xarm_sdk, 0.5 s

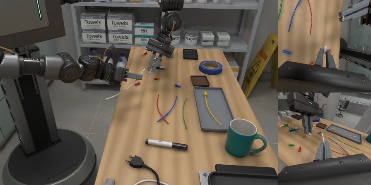R 542 263 112, 30 88 -36, 93 -18 33, 3. L 497 375 93, -3 -46 -89, -79 -54 31, 10. Camera 1194 -294 587, -64 55 -54, 65 76 0
right.set_servo_cartesian([542.2, 262.9, 111.5, 137.2, -60.7, 118.0])
right.set_gripper_position(23)
left.set_servo_cartesian([497.2, 375.4, 92.6, 160.8, -20.4, -48.8])
left.set_gripper_position(79)

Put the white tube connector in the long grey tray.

right.set_servo_cartesian([539.8, 271.8, 88.5, 125.7, -35.0, 139.7])
right.set_gripper_position(0)
left.set_servo_cartesian([510.4, 348.2, 111.0, 149.8, -13.7, -49.0])
left.set_gripper_position(0)
